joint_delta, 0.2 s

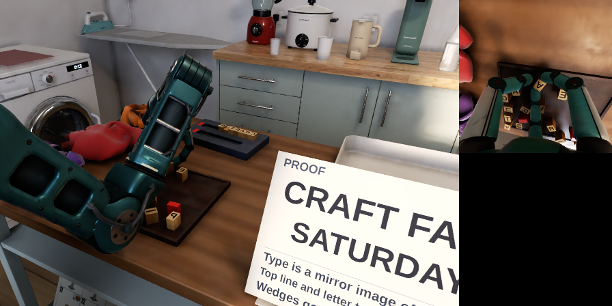R joints 6 27 108 50 -106 135, 521 65 36, 8 17 -98, -40 -90 -19, 20, tips 0 -15 151, 17 10 152, -17 10 152. Torso joints 593. Base. Camera 1 -355 406, 79 39 -47, 45 -89 2

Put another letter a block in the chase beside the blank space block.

R500503502501496504485t500500500i494497498m505496498 B500500500
